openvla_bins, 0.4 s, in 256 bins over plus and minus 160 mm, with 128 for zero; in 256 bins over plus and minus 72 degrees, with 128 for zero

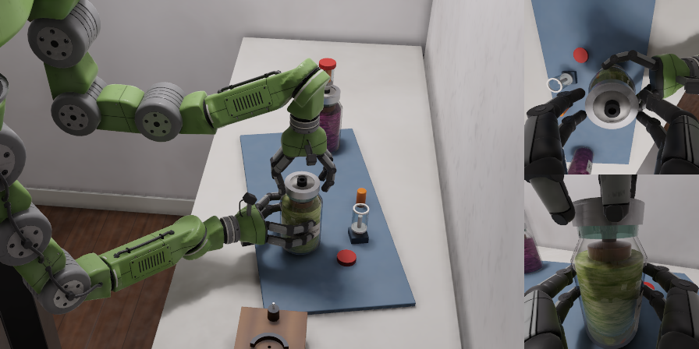R 83 92 1588, 93 -17 31, 35 57 -74, 88, tips 18 -54 147, 18 50 147, -18 50 147, -18 -54 147. L 87 18 1535, 1 78 63, -99 8 -8, 76, tips 19 46 146, 18 -46 147, -18 -46 146, -18 46 147. Base. Camera 1143, 0 -79 -61

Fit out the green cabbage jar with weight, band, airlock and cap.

128 128 128 128 128 128 149 128 128 128 128 128 128 128 128 128 128 128 128 127 128 128 128 128 128 137 128 124 128 128 132 128 128 132 128 128 124 128 128 128 128
